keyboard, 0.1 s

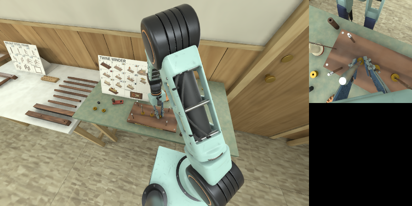R 38 644 347, 14 95 -29, -90 0 -44, 23. Base. Camera 690, 0 82 57, 100 0 0

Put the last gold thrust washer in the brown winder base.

> z12
